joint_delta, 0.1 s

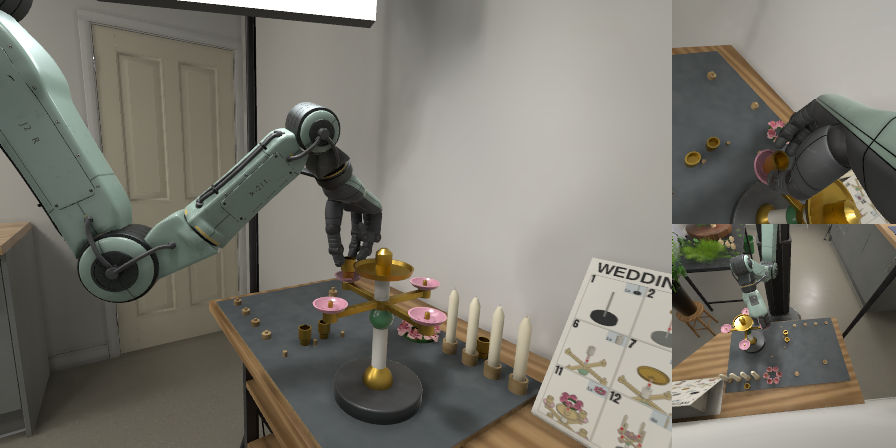R joints 21 18 115 21 -101 -26, 601 -105 1098, 0 0 -100, 97 25 0, 32, tips 19 31 149, 31 82 150, 8 82 150, -14 48 80. Torso joints 783. Base. Camera 211 -643 1277, 55 82 -18, 83 -55 3

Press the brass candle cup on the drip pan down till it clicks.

R499496498499507498492t500505500i500494500m500496500r500500500 B500500500
